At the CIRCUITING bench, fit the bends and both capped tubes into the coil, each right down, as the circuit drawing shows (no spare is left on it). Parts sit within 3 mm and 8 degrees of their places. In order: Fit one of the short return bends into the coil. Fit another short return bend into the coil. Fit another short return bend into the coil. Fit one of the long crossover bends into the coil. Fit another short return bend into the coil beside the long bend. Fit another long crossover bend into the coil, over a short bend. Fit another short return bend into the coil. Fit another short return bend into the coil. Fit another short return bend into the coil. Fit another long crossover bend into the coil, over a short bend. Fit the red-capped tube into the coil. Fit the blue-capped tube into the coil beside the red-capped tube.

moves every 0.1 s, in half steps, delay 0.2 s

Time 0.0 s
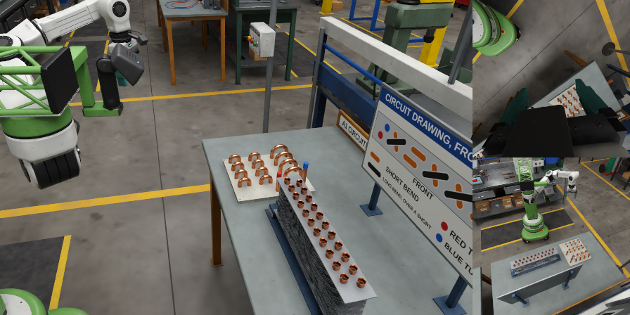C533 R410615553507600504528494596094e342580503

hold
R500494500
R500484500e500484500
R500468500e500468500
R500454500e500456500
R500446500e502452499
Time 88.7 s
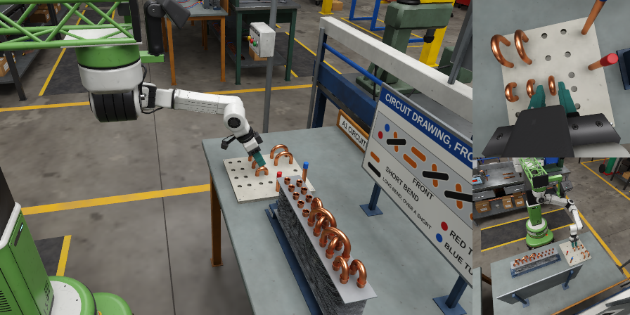C533 R526697548546588511522500403029e418629549

hold
hold
hold
R504512500
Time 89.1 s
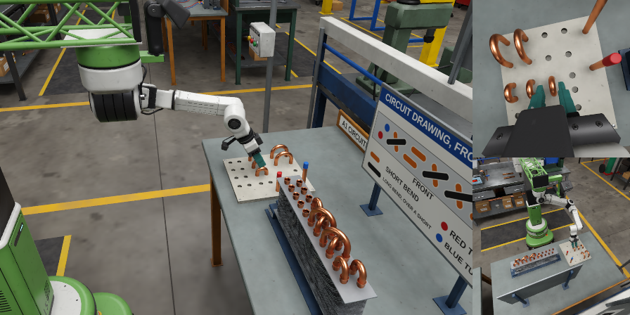C533 R526698548546588511522500403029e418629549

R507526501
R509536501498500501500
R509538501e516512496
R506532500e514510496
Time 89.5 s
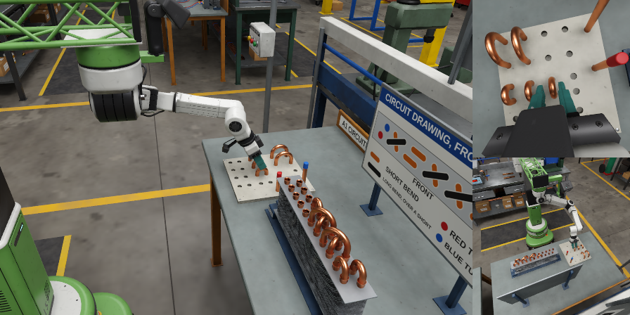C533 R527701549546588511522500403029e419631549

R504520500
hold
hold
hold
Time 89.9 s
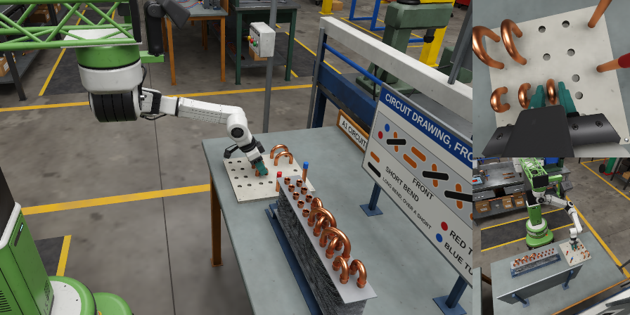C533 R529707549546588510522500403029e422634548

R500500500500500500471
hold
hold
hold
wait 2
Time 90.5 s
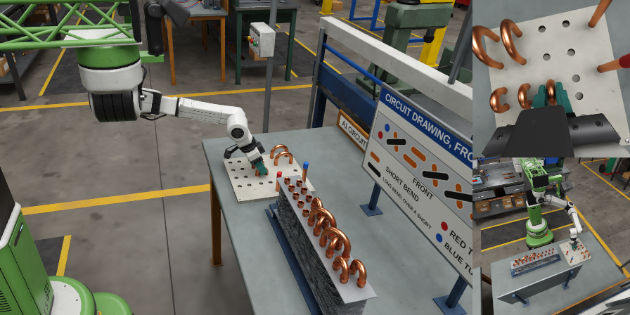C533 R529707549546588510522500403017e422634548

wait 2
R500478500
R499454498
R501426491500504500500
R504408479500508500500
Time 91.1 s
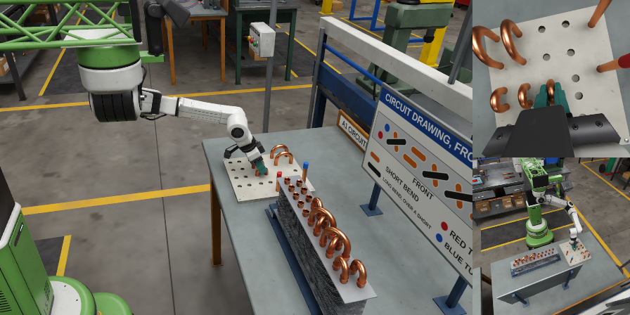C533 R529706549546588510522500403015e422633548

R509406464500518500500e507446521
R513416449501530502500
R514428442500536500500
R515438437500538500500
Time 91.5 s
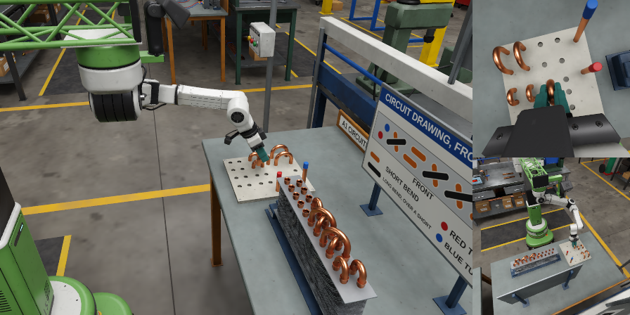C533 R529688544546588507516500401015e421624552

R515446433500538500500
R516452430500538500500
R515456427498538501500e532480504
R515458427498538501500e538476503
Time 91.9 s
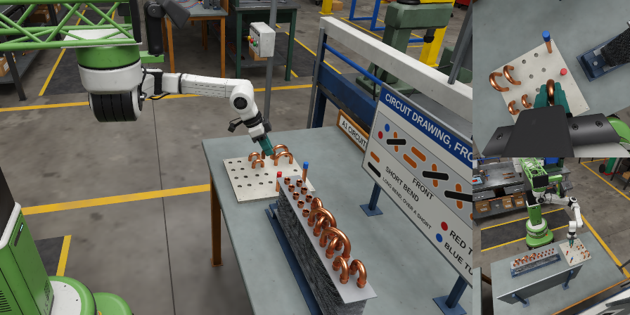C533 R533674531546589495488501401015e426617554

R516462424500538500500e540478503
R515466422499538498500e547486498
R517468421499538498500
R517472421500538500500
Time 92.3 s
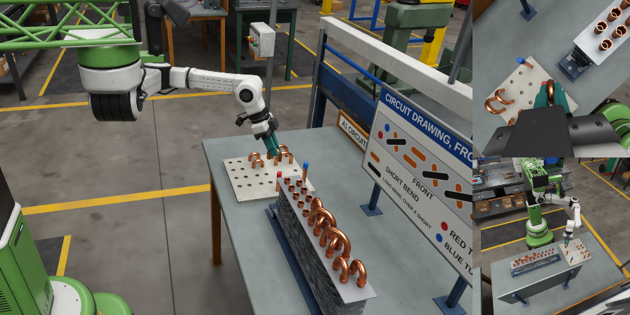C533 R536666515543589482461500408015e433612555

R516474419500538500500
R514476420500538500500e558492488
R516478419498538501500e563492484
R516480419500538500500e566492481
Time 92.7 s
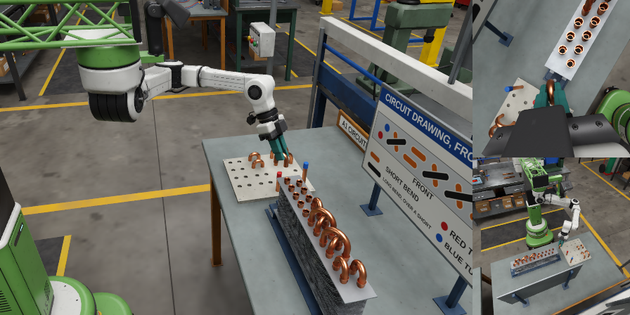C533 R539660498536589471437500423015e445611553

R515482418500538500500e565494479
R513484418500538500500e569496473
R516488419499538498500e569498469
R515490418499538498500
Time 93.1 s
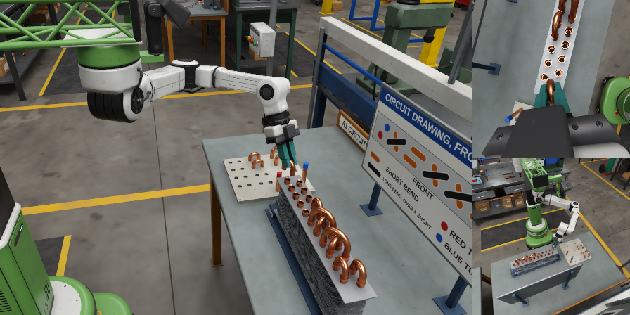C533 R542655481526589462418500443015e459609549

R516494411500534500500
R519500405500530500500
R517510417500520500500e562502456
R513516438e544500466
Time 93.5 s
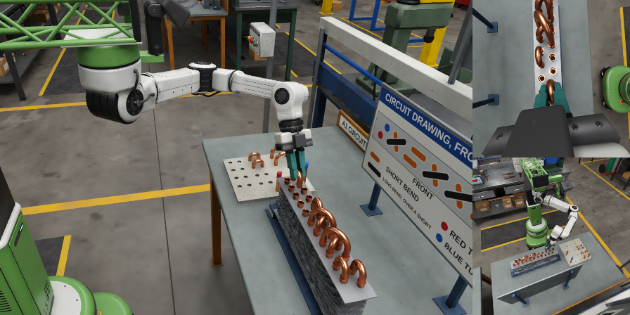C533 R546653463515589456405500468015e474609541

R509518464500502500500
R504518483
R500514496
hold
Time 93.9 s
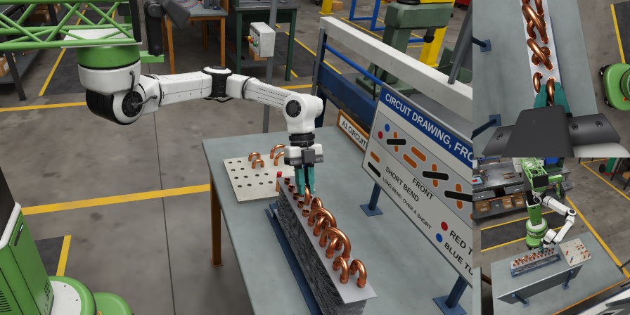C533 R549656449510589455403500477015e484610534

R500502500
hold
hold
hold
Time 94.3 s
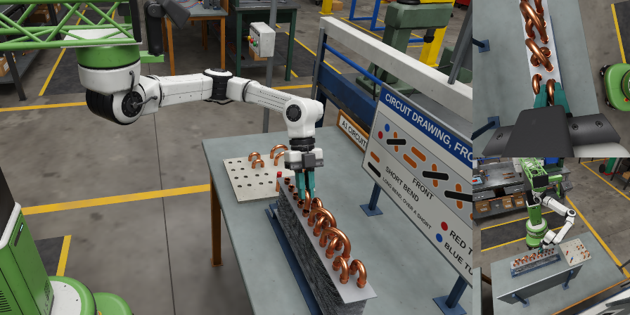C533 R549659448510589455403500477015e485611533

R498508501498500501500
R498516501
R498518501
R500518500
R500520500
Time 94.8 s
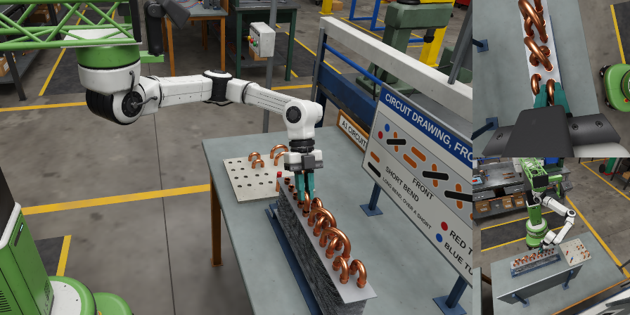C533 R549660448510588454403499477015e484613533

R500518500
R500510500
hold
hold
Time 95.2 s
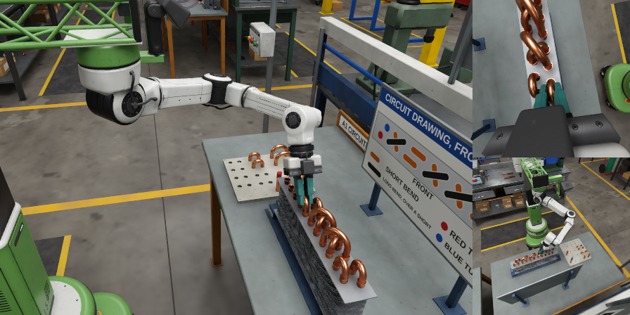C533 R549664448510588454403499477015e484615533

R500506500500500500510
R500506500500500500506
hold
hold
hold
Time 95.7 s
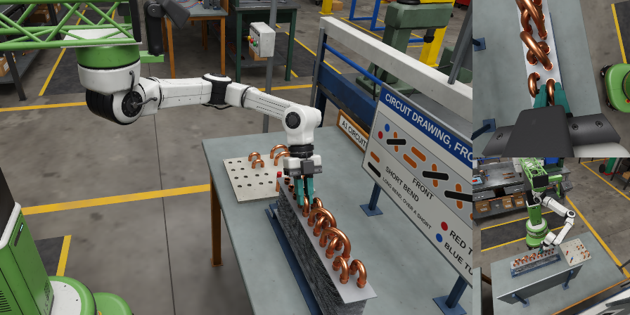C533 R549665449510588454403499477020e484615533

hold
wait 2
R498480501
R498460501e504472505
R498454505
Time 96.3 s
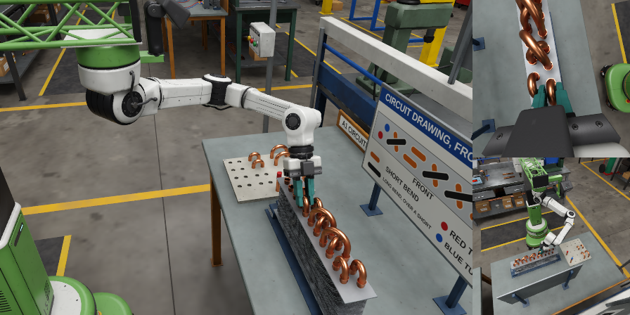C533 R549665448510588454403499477021e484616533

R495462515500500500508
R487476542500498500500
R480490571500492500500
R478506587500480500500e429506547
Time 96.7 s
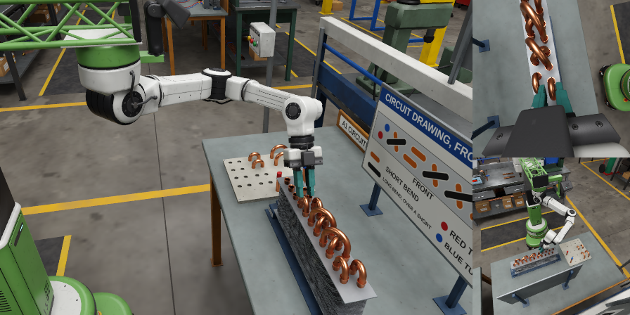C533 R548657450510588454403500477021e483611534

R477514590500472500500e421502549
R478518587500466500500e420504542
R479520585500462500500e423508535
R482522579500462500500e426510529
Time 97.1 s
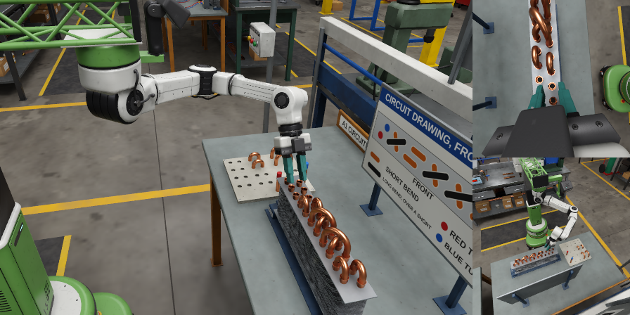C533 R544657467516588456406500465029e470611544

R482522579500462500500e431510523
R482522579500462500500e431506521
R480524580500462500500
R482526581500462500500
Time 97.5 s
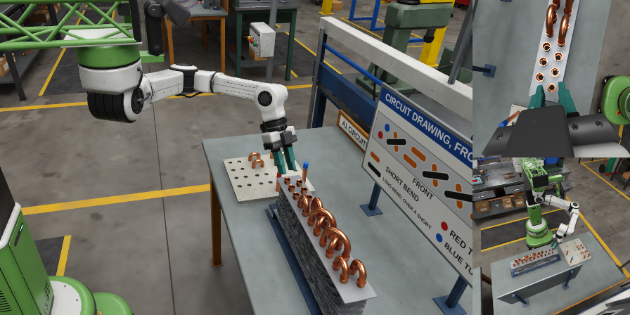C533 R540661485528588462420500440029e453613550

R482526579500462500500
R482528579501462502500e442506507
R482528579501462502500e446504506
R482528579502462499500e447506503
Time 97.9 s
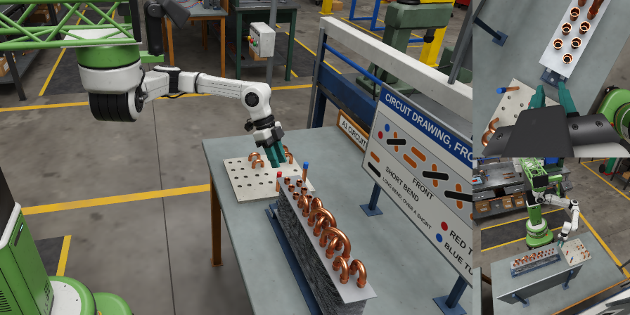C533 R536667502538588471440500420029e439616553

R482528579502462499500e448512500
R480530580500462500500e455512497
R480532580500462500500e459514496
R482532579500462500500e464512496
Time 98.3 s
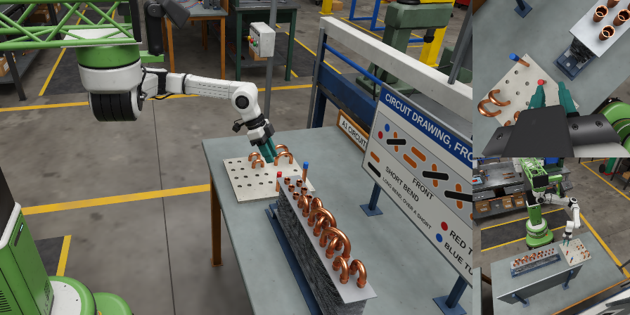C533 R532673519544588483465500406029e427618554

R482532579500462500500
R482534579502462499500
R481536578502462499500
R480542582500466500500e482518493
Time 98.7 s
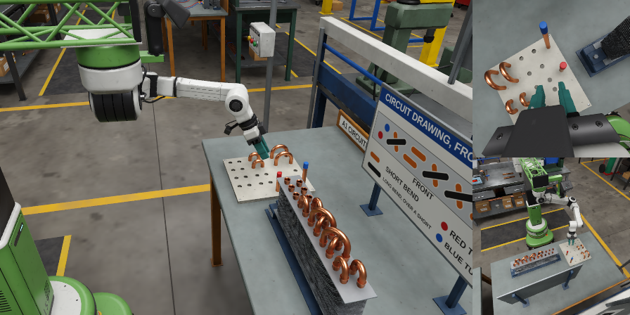C533 R528680536547588496492499400029e419621553

R481548584500470500500e488518492
R485546572500480500500
R490540554502490499500
R495532530
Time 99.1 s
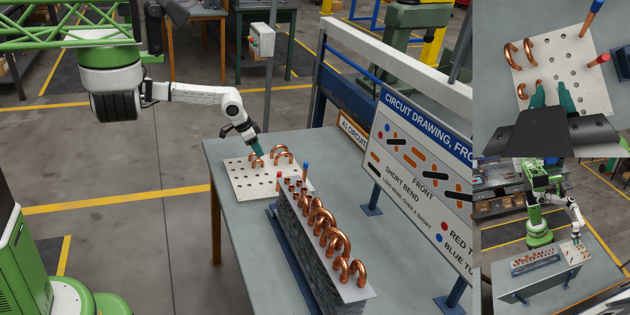C533 R524689554547588508518499402029e415625551

R501522513
R502514504
R503508501
hold
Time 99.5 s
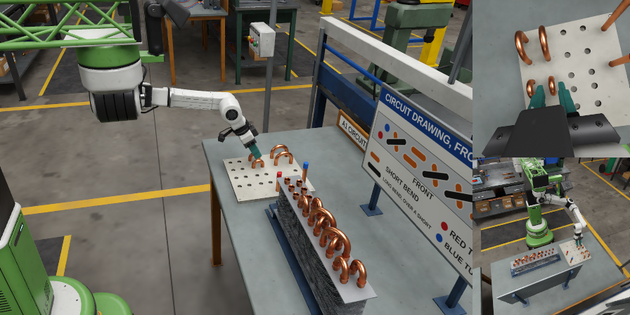C533 R523697562547588511522500402029e415629549

hold
hold
R502512499
R506526500
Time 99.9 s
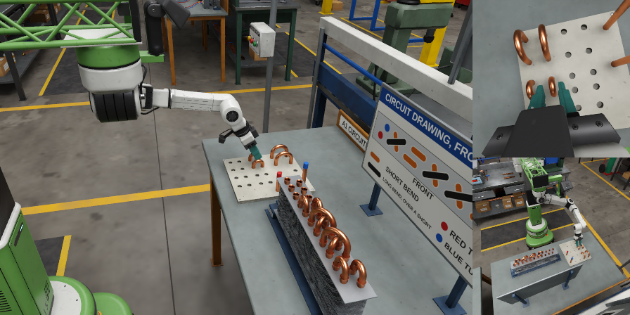C533 R523698562547588511522500402029e415629549

R509536501499498503500
R510538502
R507530501
R504520500e508504499
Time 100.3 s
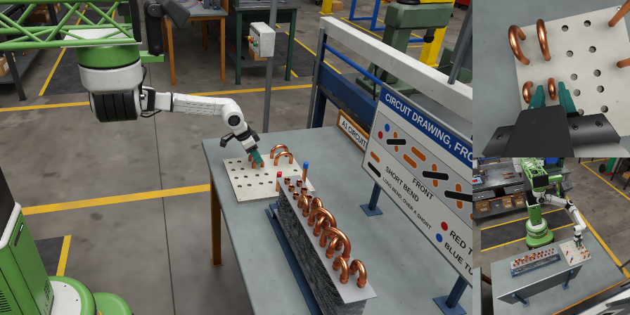C533 R525703562546588511523500403029e417632548

hold
R500502500
hold
R500500500500500500471
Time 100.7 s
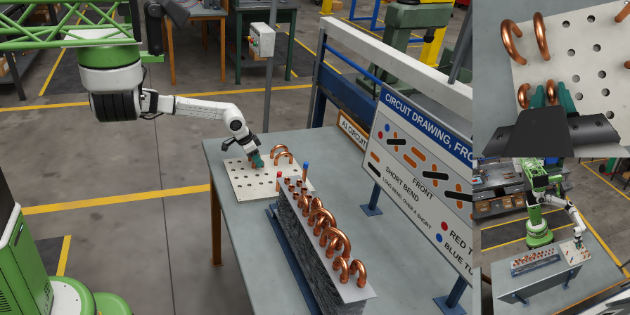C533 R526707562546588511523500403029e419634548

hold
hold
R500498500
hold
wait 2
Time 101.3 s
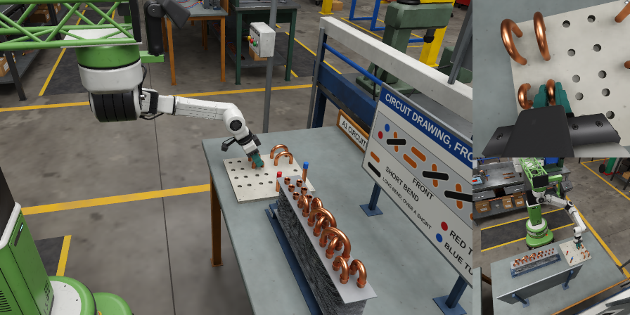C533 R526707562546588511523500403016e420634547

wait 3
R500480500
R501460497
R504444483
R509438464
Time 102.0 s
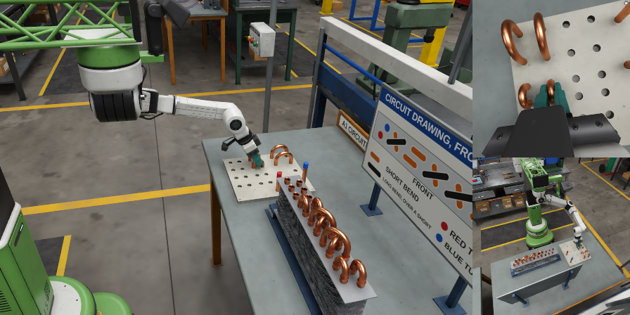C533 R526706562546588511523500403015e419633548

R516434439500496500500
R521430422500490500500e521470513
R524432412500484500500e536470513
R523436410500482500500e545476509
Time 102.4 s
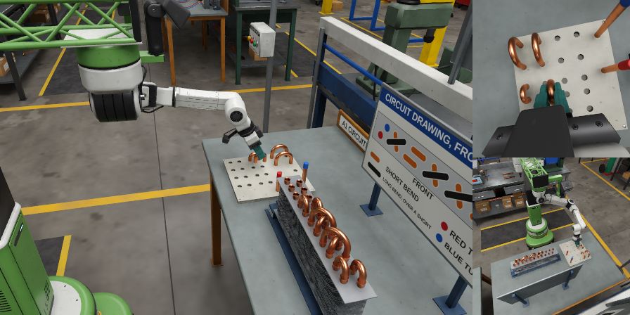C533 R527693555546588511524500403015e419628550

R524440407498482501500e556484504
R526440407498482501500e568484502
R525444405500482500500e579486497
R527446404500482500500e588484493
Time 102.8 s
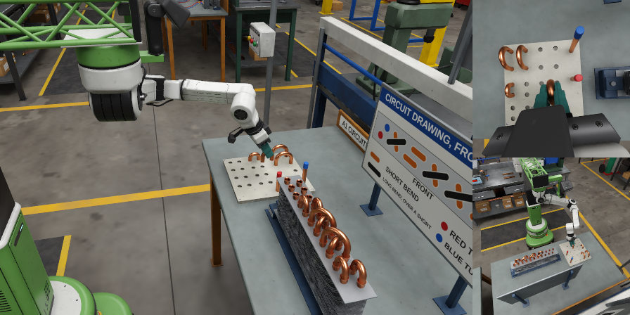C533 R532679536544588517536500407015e428623552

R526448402500480500500
R526448402500480500500
R525452400500482500500
R525454400500482500500e611480460
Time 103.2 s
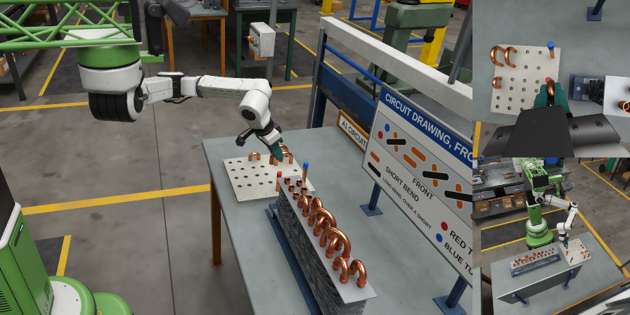C533 R538668515541588523549500413015e447619550

R526458398500482500500e614472452
R526462398500482500500e616448445
R526470398500484500500e611422440
R527478400500486500500e601416436
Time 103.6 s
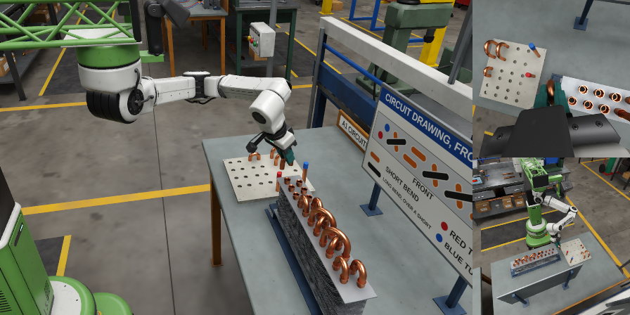C533 R543658494538588528560500420015e470615542

R522498414498490501500e577452437
R516514435e551490450
R509522464e523514473
R503520486e508514488
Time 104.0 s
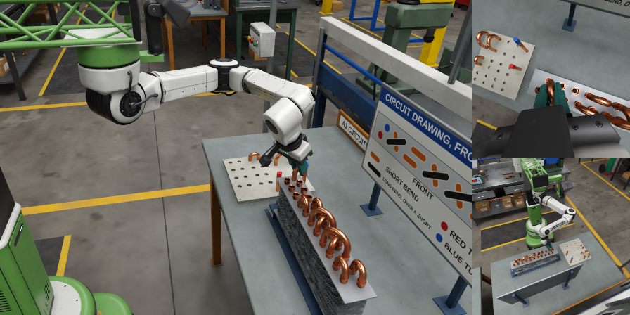C533 R549654473534588532568500427015e492601528

R499514498
R500508500
hold
hold
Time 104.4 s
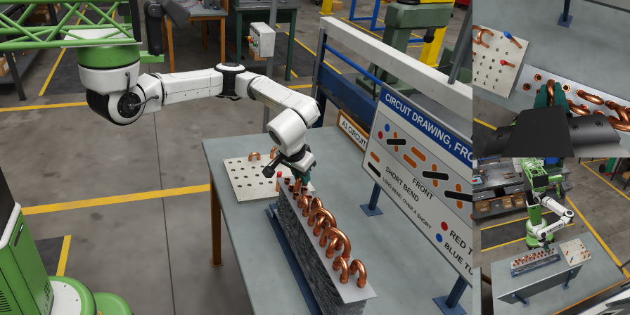C533 R550658468534589532568500427015e495603524

hold
R498508501
R498516501499500498500
R500520500
R500520500
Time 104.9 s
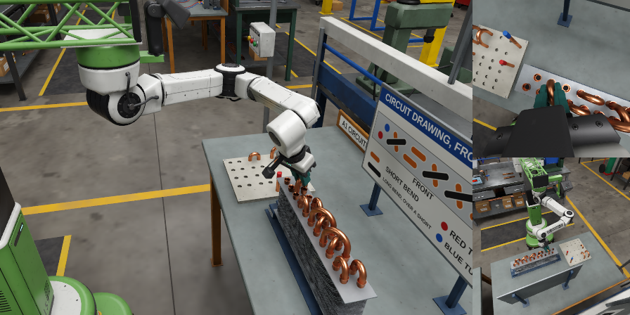C533 R550659468534589532568500427015e495604525

R500520500
R500518500
R500510500
hold
